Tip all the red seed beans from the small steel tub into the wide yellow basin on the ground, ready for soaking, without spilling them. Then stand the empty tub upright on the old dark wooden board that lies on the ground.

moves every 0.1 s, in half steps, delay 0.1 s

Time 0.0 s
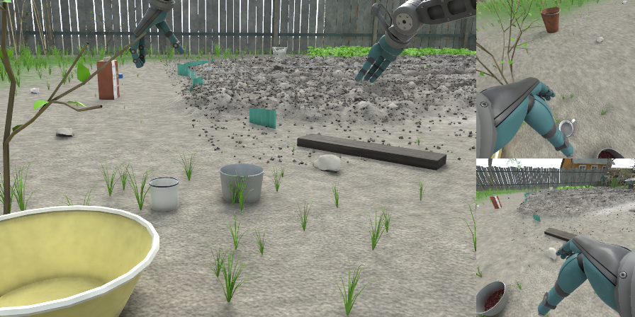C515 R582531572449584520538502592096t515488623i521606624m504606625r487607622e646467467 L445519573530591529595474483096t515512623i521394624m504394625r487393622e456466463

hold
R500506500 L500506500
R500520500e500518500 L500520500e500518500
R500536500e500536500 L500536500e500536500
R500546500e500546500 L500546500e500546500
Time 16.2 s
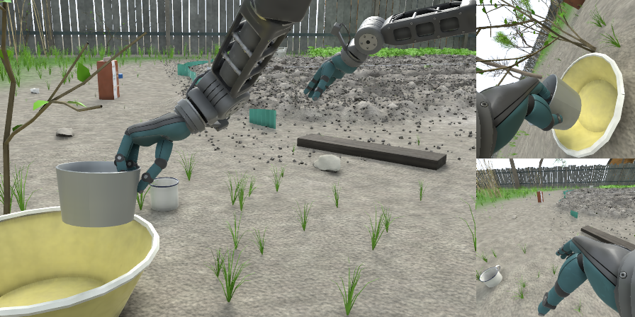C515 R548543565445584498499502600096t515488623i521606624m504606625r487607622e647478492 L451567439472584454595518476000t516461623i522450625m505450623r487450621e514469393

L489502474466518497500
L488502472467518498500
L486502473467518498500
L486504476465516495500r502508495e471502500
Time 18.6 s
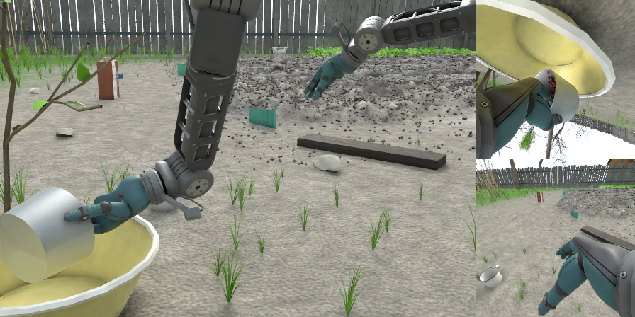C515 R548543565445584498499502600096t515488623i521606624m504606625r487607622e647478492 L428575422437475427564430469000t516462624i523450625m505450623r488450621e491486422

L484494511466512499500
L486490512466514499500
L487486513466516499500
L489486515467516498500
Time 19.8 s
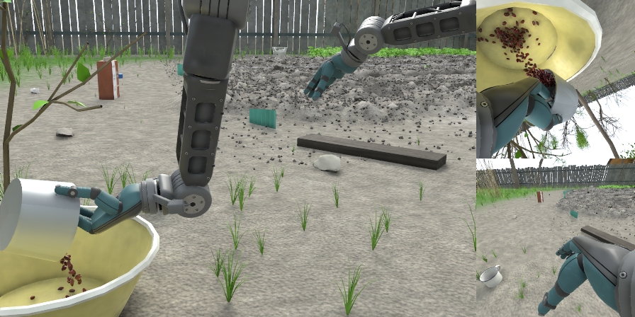C515 R548543565445584498499502600096t515488623i521606624m504606625r487607622e647478492 L421569434419446478555417500000t516462624i523450625m505450623r488450620e488488431

L497496514479512497500
L498498511484510499500
L497498507490506500500
hold
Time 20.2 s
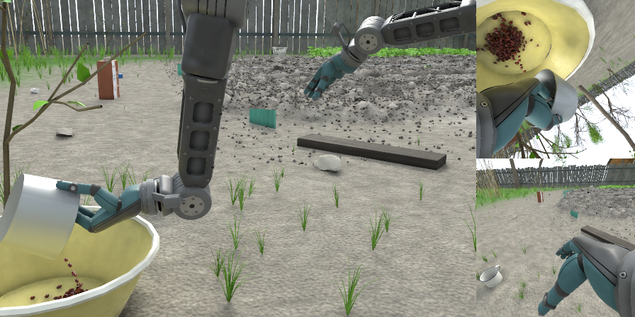C515 R548543564445584498499502600096t515488623i521606624m504606625r487607622e647478492 L421569437417446490554416506000t516462624i523450625m505450623r488451620e488488431

hold
hold
hold
Lt498468483i497516492
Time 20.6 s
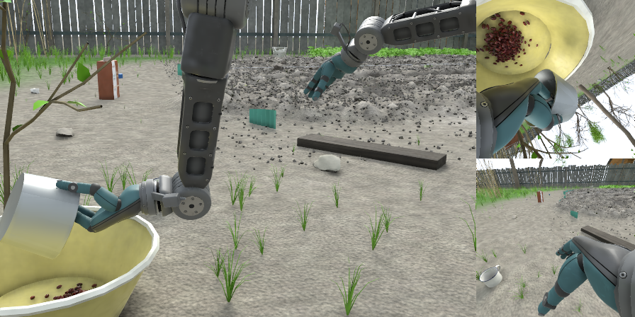C515 R548543565445584498499502600096t515488623i521606624m504606625r487607622e647478492 L421569437417446490554416506000t516462624i523450625m505450623r488451620e488488430

hold
L503498505503500498500
L507494510509498496500
L511490516518494495500
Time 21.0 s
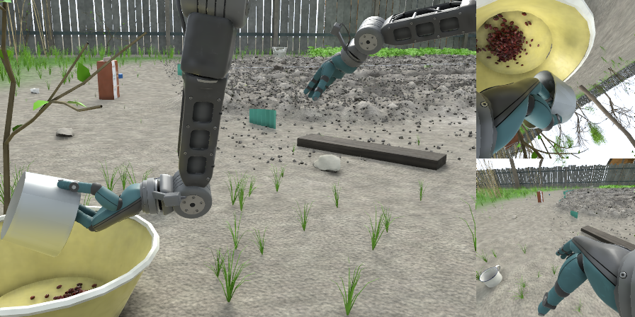C515 R548543565445584498499502600096t515488623i521606624m504606625r487607622e647478492 L421568438416447488553415504000t515462623i520449625m505450623r488452619e488487427

L517486525524492493500
L519484531530490491500
L520482532532490490500
L523482533535490491500
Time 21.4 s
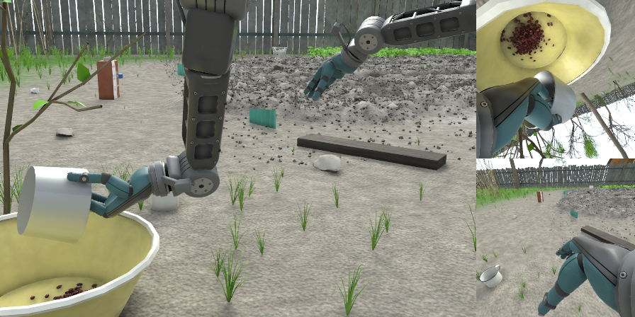C515 R548543564445584498499502600096t515488623i521606624m504606625r487607622e647478492 L425566443414457472547412490000t515462623i520449625m505450623r488452619e488484419

L523484533535488491500
L523486533534488489500
L520486532532490490500
L521486531532490490500t500468483r501503498
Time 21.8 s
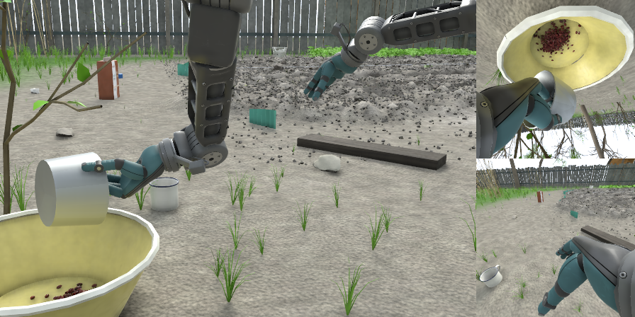C515 R548543565445584498499502600096t515488623i521606624m504606625r487607622e647478492 L430563450414474456542414471000t515462623i520449625m505450623r488452620e490482414

L521486531535488491500
L521488531535488491500
L520488530534490489500
L520490530534490489500m500509495r500503499
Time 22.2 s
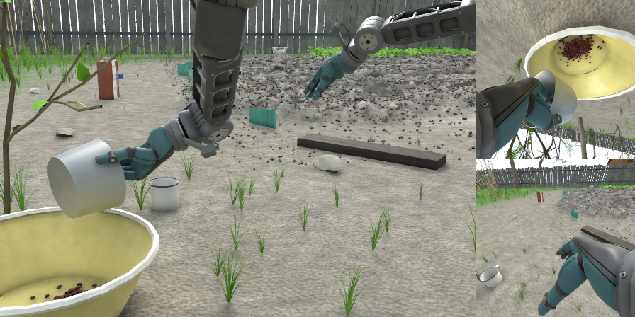C515 R548543565445584498499502600096t515488623i521606624m504606625r487607622e647478492 L435561456417493444538420453000t514461623i520449625m505450623r488451620e492481410

L520490530534488489500
L520492530534488489500
L520492530533490492500
L522492529533490492500
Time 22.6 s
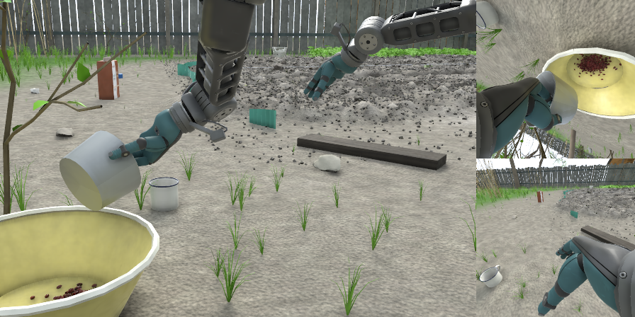C515 R548543565445584498499502600096t515488623i521606624m504606625r487607622e647478492 L440560462423514438537431438000t514461623i520449625m505450623r488450620e495480408

L520492530535488491500
L519494528534488489500
L519496528534490489500
L519498528534490489500e505494489
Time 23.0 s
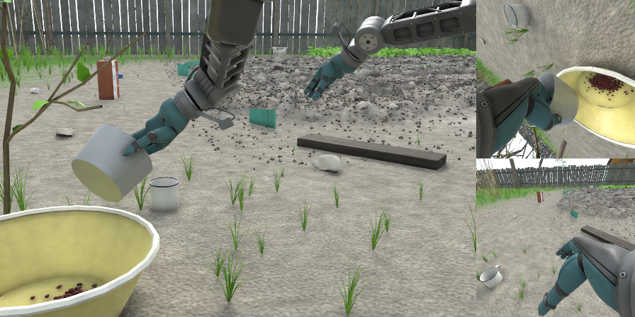C515 R548543565445584498499502600096t515488623i521606624m504606625r487607622e647478492 L444560468430536438538445425000t514461623i520449625m506449623r488450621e498479406

L521498527534490489500t501468484r501505497
L521498527534490489500
L521498527535488491500
L521500527535488491500
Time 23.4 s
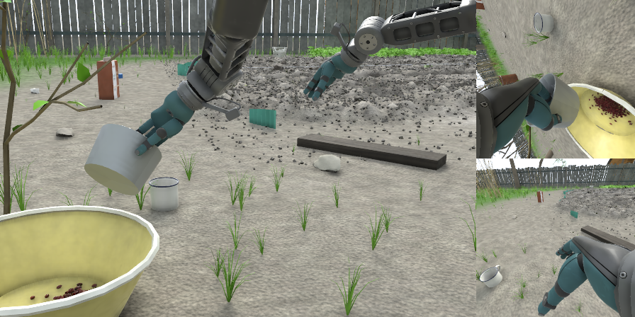C515 R548543564445584498499502600096t515488623i521606624m504606625r487607622e647478492 L449560475439556444541462417000t514461623i520449625m506449623r488450620e500478404

L521502527534490489500
L520502525534490489500
L518502526534488489500
L520504525534488489500
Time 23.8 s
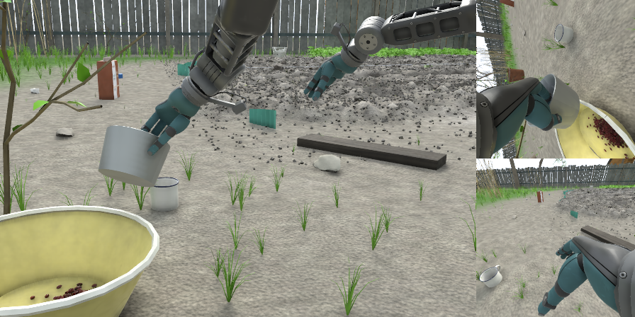C515 R548543564445584498499502600096t515488623i521606624m504606625r487607622e647478492 L454562481448573456546480413000t514461623i520449625m506449623r488450620e503477402

L520506525536490490500t502469484r501504498
L521506524536490490500
L521508524534490489500
L520508525534490489500
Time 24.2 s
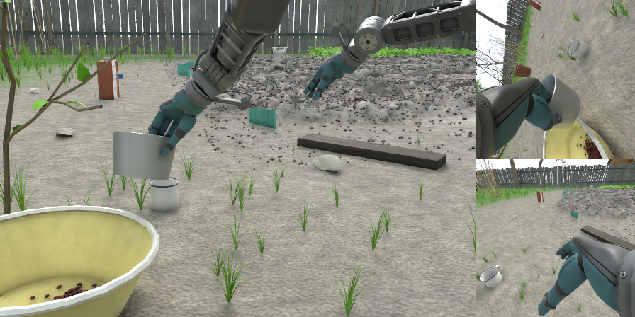C515 R548543564445584498499502600096t515488623i521606624m504606625r487607622e647478492 L458564487458587473552498415000t515461623i520449625m506449623r489450620e508477401

L519510524534490489500
L518510519530490491500
L517510518526492492500m499510494r500503498
L512506514520494494500
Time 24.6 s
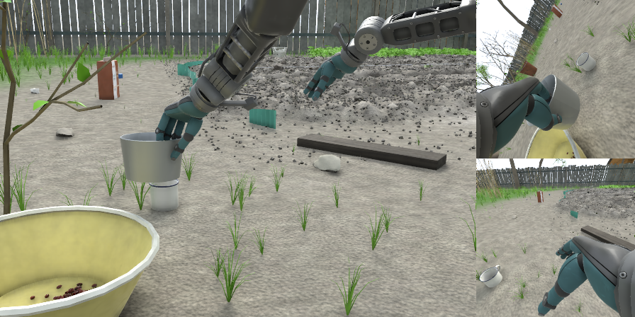C515 R548543564445584498499502600096t515488623i521606624m504606625r487607622e647478492 L463566492466594490558513420000t515461623i520449625m504449623r489450620e514477402

L507504510515494497500
L503502508m503508495r500502499
hold
hold
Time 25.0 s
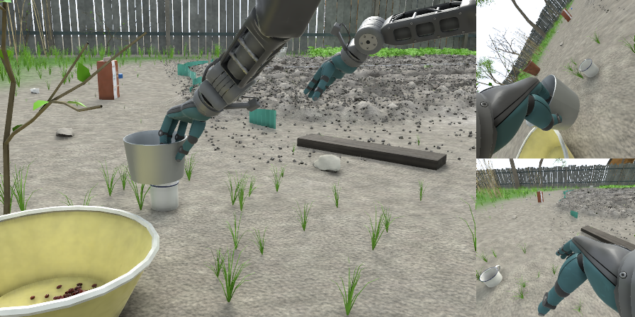C515 R548543565445584498499502600096t515488623i521606624m504606625r487607622e647478492 L464567494468595495561517422000t515461623i520449625m503449623r488449620e517477403

Lm502510495
hold
L500500500502500499500m500511494 B501500498
B502499494
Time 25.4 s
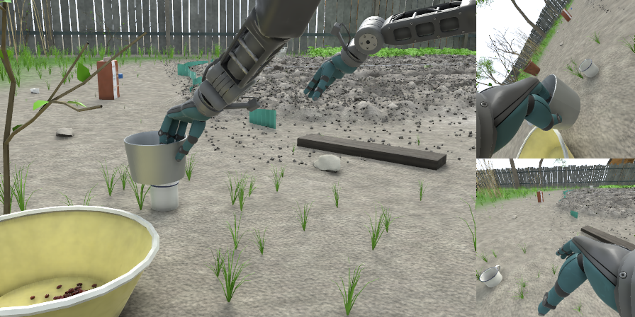C515 R548543564445584498499502600096t515488623i521606624m504606625r487607622e647478492 L464567494468595496561517422000t515461623i520449625m507449623r488449620e516477403

B503498489
L501498502 B505498483
B508497477
B510496472
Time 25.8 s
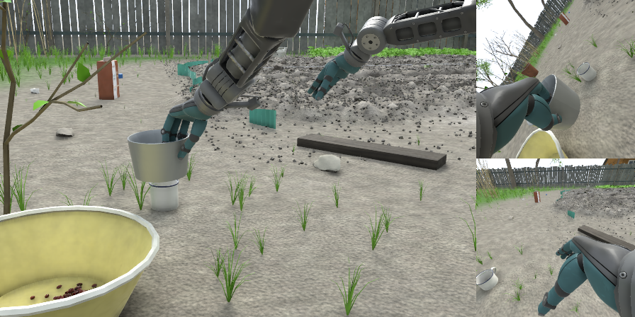C515 R552543567445584501504502600096t515488623i521606624m504606625r487607622e647478490 L465567501468595497557517420000t515461623i520449625m505449623r488449620e513477408

B512496467
B514495462
B517495457
B520495452
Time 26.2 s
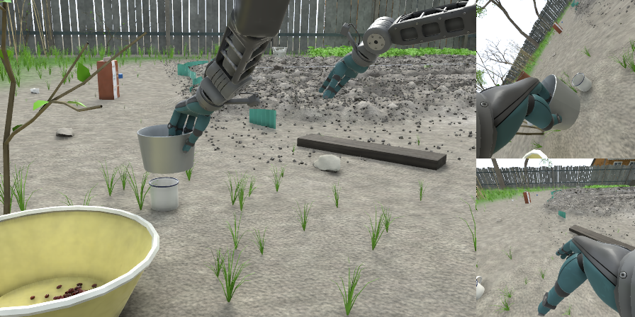C515 R562543575446584508517502599096t515488623i521606624m504606625r487607622e647478487 L467567520468595501546517413000t515461623i520449625m505449623r488449620e504477420

B522494448
B526494443
B529496439
Lm500511493 B533497435
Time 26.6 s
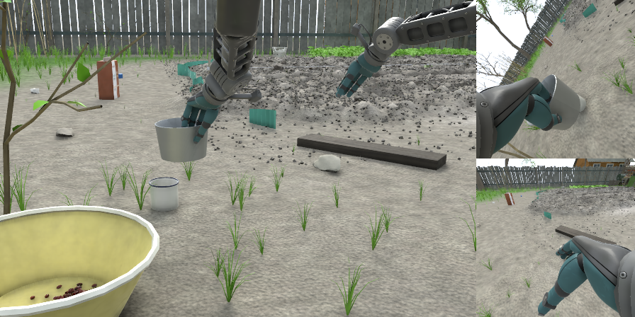C515 R574543584448584516531502595096t515488623i521606624m504606625r487607622e645478484 L472567544469595506533517407000t515461623i520449625m505449623r488449620e493477441

B536497432
B540498428
B542501425
Lm502509494r500502500 B545505423
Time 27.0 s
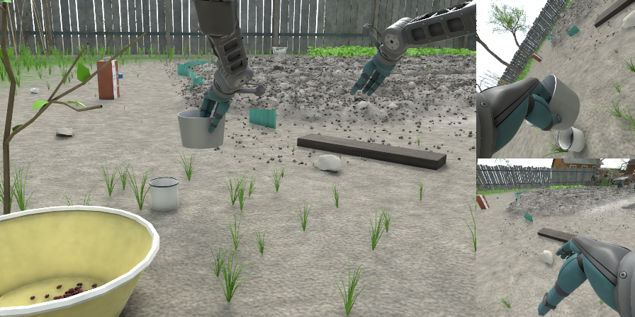C515 R590543595452584527551502586096t515488623i521606624m504606625r487607622e638478482 L482567577471595513512517402000t514461623i520449625m503450623r488449620e481477473

B548507420
B550510418
B551514416
Lr501503499 B552517415
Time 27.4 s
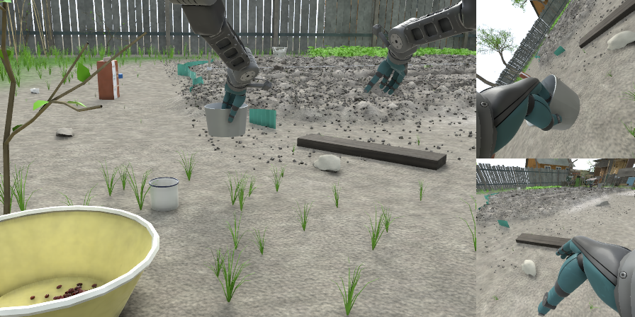C515 R606543605460584537570502571096t515488623i521606624m504606625r487607622e625478484 L496567615474595519488517402000t514461623i520449625m502449623r487449621e470477513

B553521414
B552525413
B551529412
B549532412
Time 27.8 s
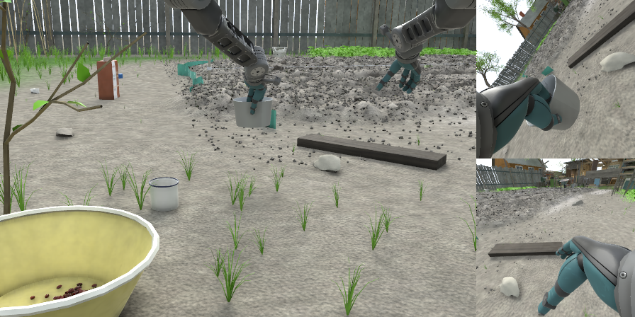C515 R619543614471584546586502551096t515488623i521606624m504606625r487607622e607478492 L516567651480595525464517408000t514461623i520449625m502450623r488450621e464477559

B546535413
B543538413
B540539414
B536540416
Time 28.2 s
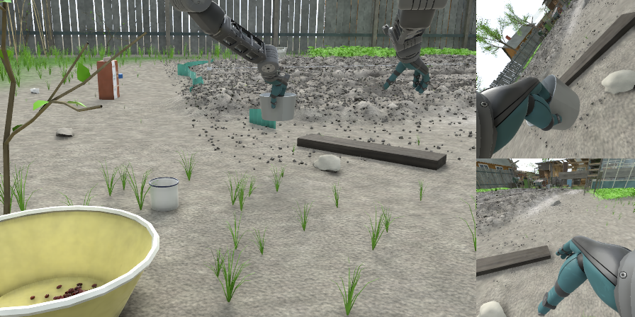C515 R627543618484584552596502527096t515488623i521606624m504606625r487607622e584478503 L537567680488595530441517421000t514461623i520449625m502450623r488450621e464477605

B532541417
B528541419
B524540422
B520539425
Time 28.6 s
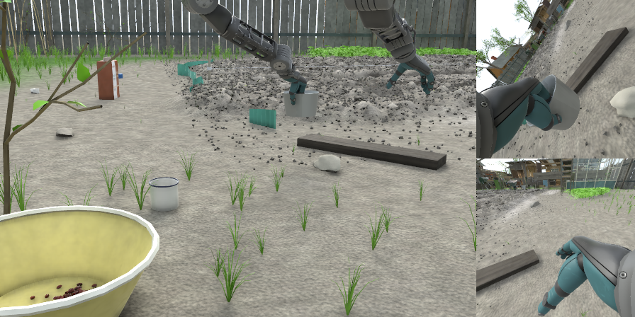C515 R630543618497584555600502503096t515488623i521606624m504606625r487607622e561478517 L557567700495595532424517437000t514461623i520449625m502450623r488450621e468477645

B517537427
B514535430
B510533434
Lt501469484m503510494 B508530438
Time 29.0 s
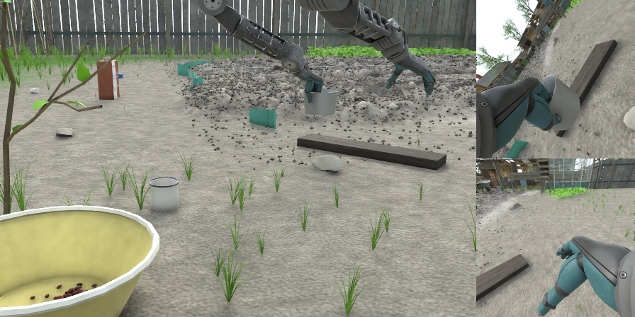C515 R629543615508584554598502482096t515488623i521606624m504606625r487607622e540478530 L575567710502595532413517455000t514461623i520449625m502450623r488450621e476477675

B506527442
B504525446
B503522451
B502519455
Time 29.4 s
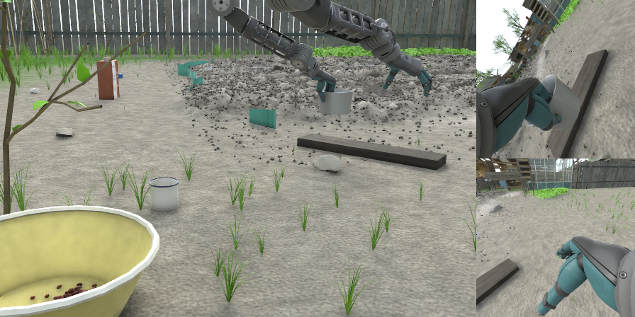C515 R625543611517584552594502466096t515488623i521606624m504606625r487607622e524478542 L588567714507595531406517470000t514461623i520449625m502450623r488450621e485477695

B500516460
B500513465
B500511471
B500509476
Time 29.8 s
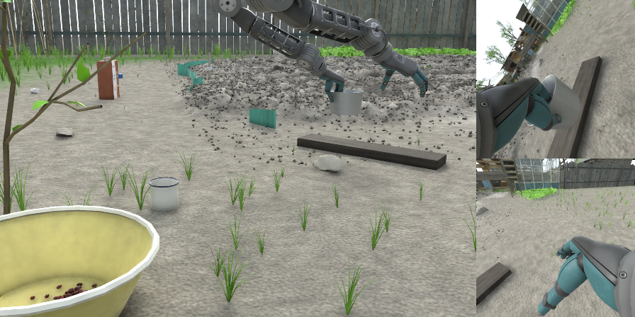C515 R622543607523584550590502456096t515488623i521606624m504606625r487607622e513478550 L595567713510595530404517480000t514461623i520449625m502450623r488450621e491477706

B500507481
B499505486
B499503492
hold
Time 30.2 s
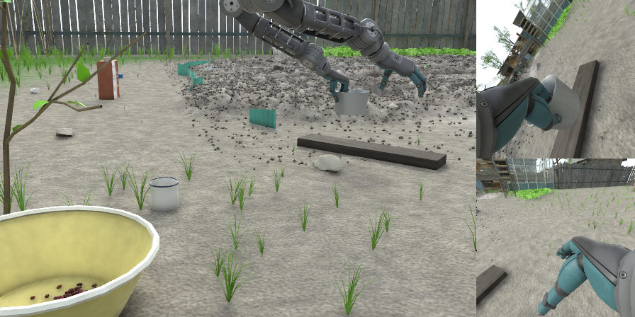C515 R620543605525584549588502452096t515488623i521606624m504606625r487607622e509478553 L599567713512595530403517484000t514461623i520449625m502450623r488450621e494477710

hold
Lm503511493
hold
hold
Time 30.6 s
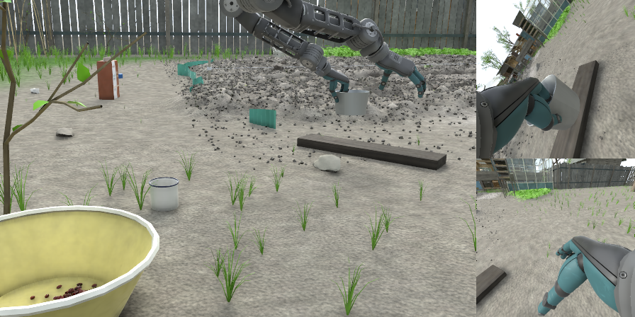C515 R621543605525584549588502452096t515488623i521606624m504606625r487607622e509478553 L599567712512595530403517484000t514461623i520449625m503450623r488450621e494477710

hold
hold
hold
L503510515500498500500
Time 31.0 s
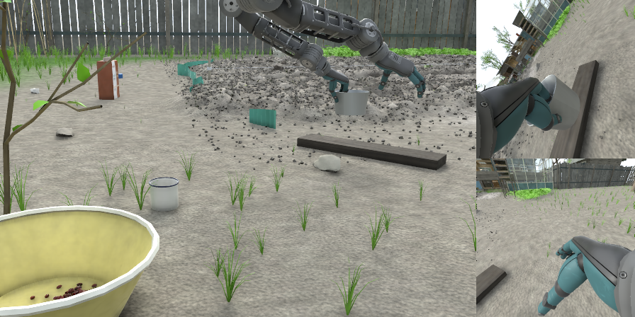C515 R620543605525584549588502452096t515488623i521606624m504606625r487607622e509478553 L599567713512595530403517484000t514461623i520449625m503449623r488450621e494477710

L503522532501494502500
L504538555504490502500
L506550569505486504500e534520508
L507560578503484505500e546522517
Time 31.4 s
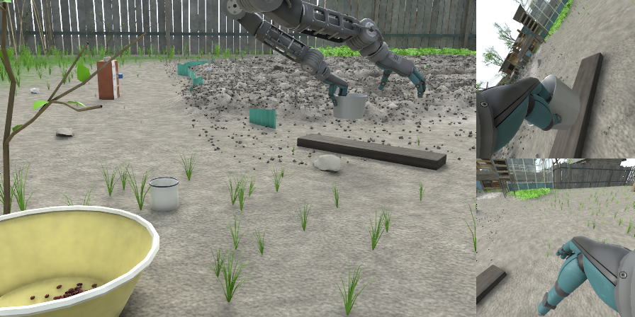C515 R620543605525584549588502452096t515488623i521606624m504606625r487607622e509479553 L599575723507594532404515478000t514461623i520449625m503449623r488449621e499480711

L509564581503484505500e555522523
L508570579505484504500e561524514
L505574571505484504500e566526504
L503572554502488503500e564524498
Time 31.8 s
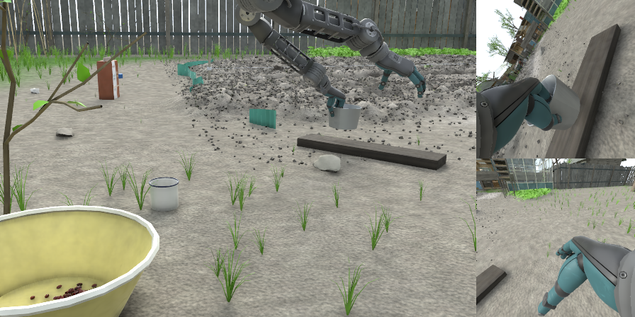C515 R620543605525584549588502452096t515488623i521606624m504606625r487607622e509478553 L600590740500594535407513467000t514461623i520449625m503449623r488449621e512485714

L502564538e558520496
L502548521
L500532510
L501514504
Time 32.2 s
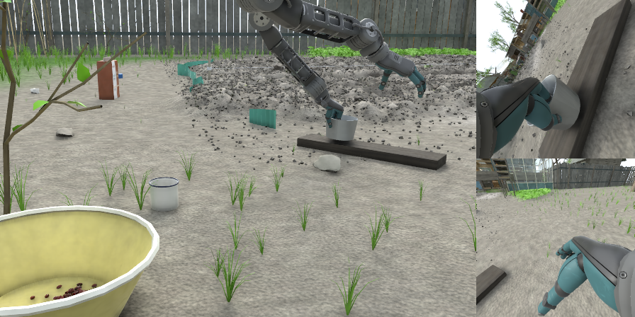C515 R620543605525584549588502452096t515488623i521606624m504606625r487607622e509478553 L600601745499593535407512465000t514461623i520449625m503449623r488449621e522488714

L498504501
hold
hold
hold
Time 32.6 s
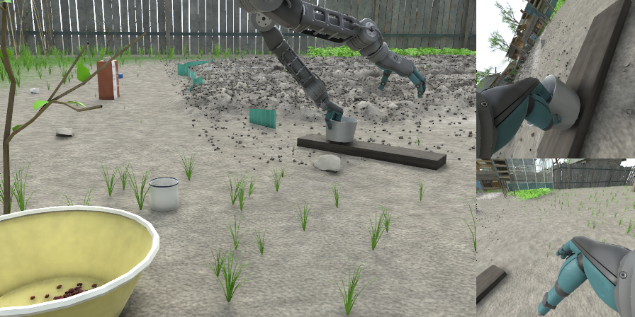C515 R620543605525584549588502452096t515488623i521606624m504606625r487607622e509478553 L600602745499593535407512465000t514461623i520449625m503449623r488449621e522488714

L502502499
L500506500
L500508500
L500508500
L500508500
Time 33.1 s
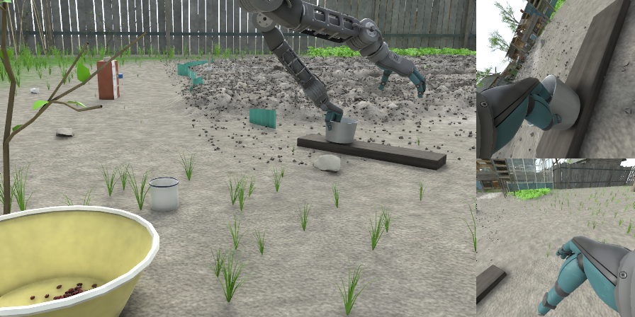C515 R620543605525584549588502452096t515488623i521606624m504606625r487607622e509478553 L600603745499593535407512465000t514461623i520449625m503449623r488449621e524489714

L500508500
L500508500
L500508500
L500510500
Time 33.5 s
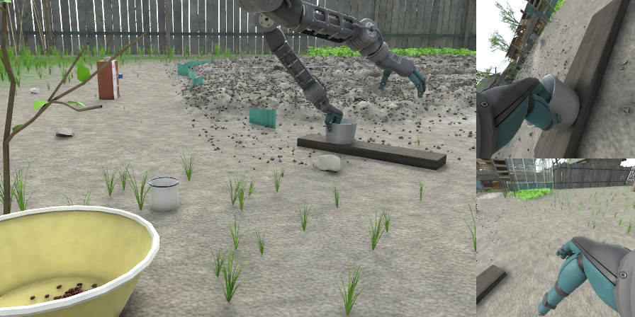C515 R620543605525584549588502453096t515488623i521606624m504606625r487607622e509478553 L600605746499593536407512465000t514461623i520449625m503450623r488450621e526489714

L499498498
hold
Lt506467483i499520490m502506498
hold
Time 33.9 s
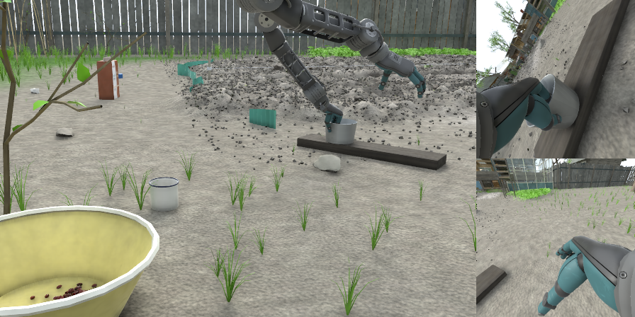C515 R620543605525584549588502452096t515488623i521606624m504606625r487607622e509479553 L600605745499593535407512465000t514461623i520449625m503450623r488450621e526489714

hold
L500500500t503468483m501508496r500504498
Lt501483493i498511495m500504498r500502499
L499502498t499500500i499500500m499500500r501500500
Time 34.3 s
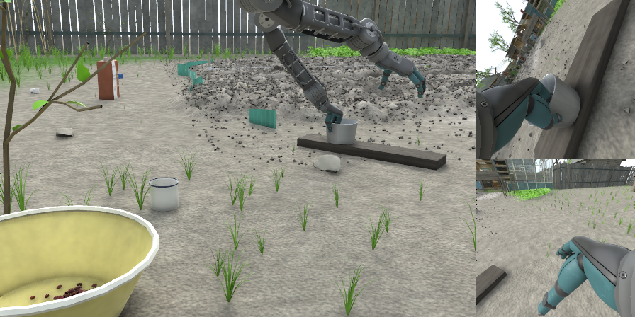C515 R620543605525584549588502452096t515488623i521606624m504606625r487607622e509478553 L600605745499593536407512465000t516461623i522449625m505449624r488449621e526489714

L496500498t500502500i500498500m500498500r500498500
Lt500504500i501496500m500496500r500496500
L497492499t500510500i501486501m500490500r500488500
L499478498t500522500i501475499m500477501r500478500
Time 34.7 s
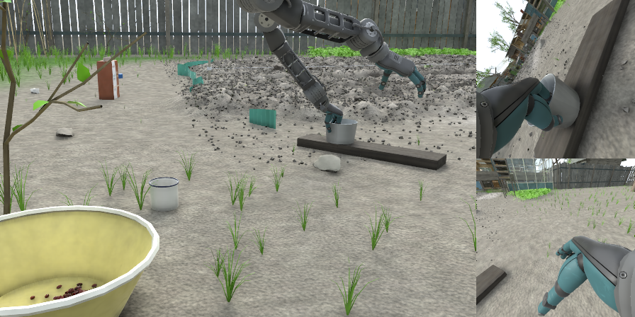C515 R620543605525584549588502453096t515488623i521606624m504606625r487607622e509478553 L600605745499593536407512465004t516464624i521445625m504445624r488446621e525489714

L498460494t500531501i500474500m500473502r500467500
L494442492t499535500i499466499m500464501r500469502
L490426490t500526500i499473500m500471501r500474501
L487414487t500517498m500479499r500484499
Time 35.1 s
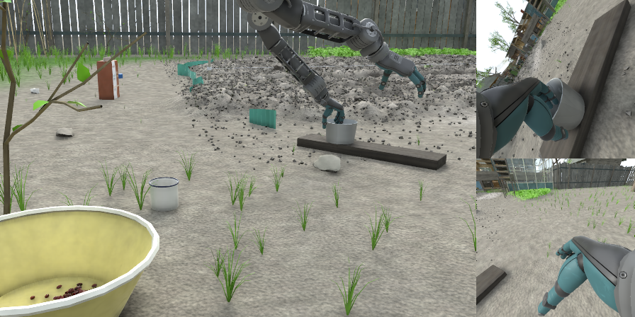C515 R620543605525584549588502453096t515488623i521606624m504606625r487607622e509478553 L599595744499594535407512465079t515501625i521406626m504408626r488409623e513486713

L485408486i500493498r500488498e430466521
L481408484i500497499e435464525
L480418485e443464520
L480432485e453470513
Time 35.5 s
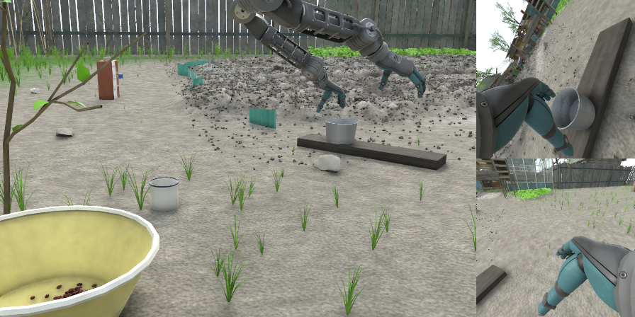C515 R620543605525584549588502453096t515488623i521606624m504606625r487607622e509478553 L596575740499594535407512465096t515512623i521394624m504394625r488394621e499478717

L484448487e466476507
L489466491e476484504
L494480495e488490503
hold
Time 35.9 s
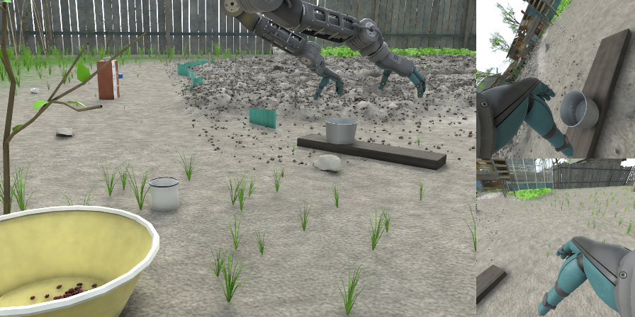C515 R620543605525584549588502453096t515488623i521606624m504606625r487607622e509479553 L592565738499594535407512465096t515512623i521394624m504394625r488393621e493475718

hold
hold
L500500500
hold
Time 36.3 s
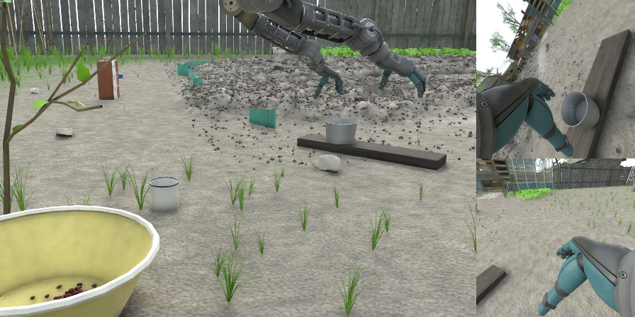C515 R620543605525584549588502453096t515488623i521606624m504606625r487607622e509478553 L592565738499593536407512465096t515512623i521394624m504394625r488393621e493474719

hold
hold
hold
hold
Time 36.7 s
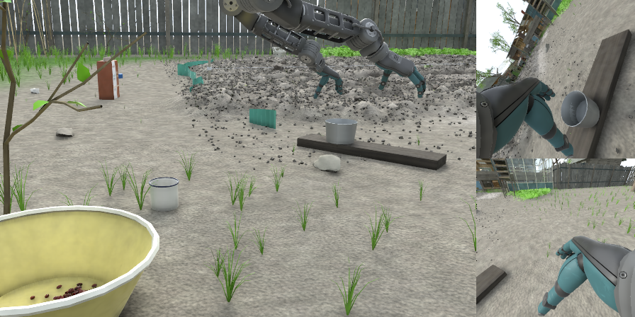C515 R620543605525584549588502452096t515488623i521606624m504606625r487607622e509478553 L592565738499593536407512465096t515512623i521394624m504394625r488393621e493474719

hold
hold
hold
hold
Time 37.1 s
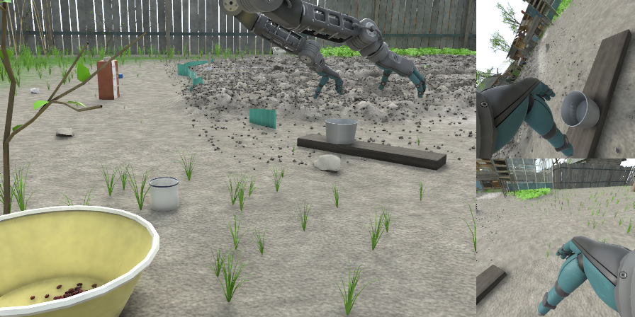C515 R620543605525584549588502452096t515488623i521606624m504606625r487607622e509478553 L592565738499593536407512465096t515512623i521394624m504394625r488393621e493474719

done
